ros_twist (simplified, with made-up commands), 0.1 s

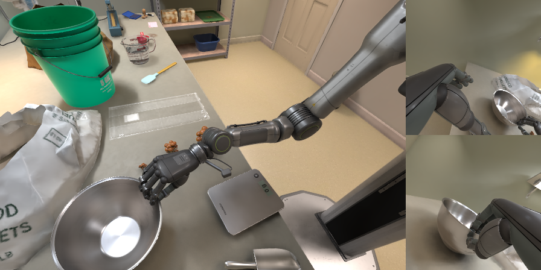R 805 -156 108, 60 22 -77, 72 26 64, 3, tips 18 45 146, 24 65 149, 4 65 149, -15 75 143, -32 73 129. L 654 217 343, 37 -74 -56, -90 -43 -2, 114, tips 18 13 147, 25 -124 148, 5 -124 149, -15 -125 145, -33 -123 122. Camera 756 107 652, -20 -64 -74, -96 26 4

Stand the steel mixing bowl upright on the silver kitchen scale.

right_twist: {linear: {x: 0.000, y: 0.000, z: 0.000}, angular: {x: 0.00, y: 0.00, z: 0.00}}
right_gripper: {position: 0.000}
right_thumb: {thumb_x: 0.000, thumb_y: 0.000, thumb_z: 0.000}
right_index: {index_x: 0.000, index_y: 0.000, index_z: 0.000}
right_middle: {middle_x: 0.000, middle_y: 0.000, middle_z: 0.000}
right_ring: {ring_x: 0.000, ring_y: 0.000, ring_z: 0.000}
right_little: {little_x: 0.000, little_y: 0.000, little_z: 0.000}
left_twist: {linear: {x: 0.000, y: 0.000, z: 0.000}, angular: {x: 0.00, y: 0.00, z: 0.00}}
left_gripper: {position: 0.114}
left_thumb: {thumb_x: 0.000, thumb_y: 0.000, thumb_z: 0.000}
left_index: {index_x: 0.000, index_y: 0.000, index_z: 0.000}
left_middle: {middle_x: 0.000, middle_y: 0.000, middle_z: 0.000}
left_ring: {ring_x: 0.000, ring_y: 0.000, ring_z: 0.000}
left_little: {little_x: 0.000, little_y: 0.000, little_z: 0.000}
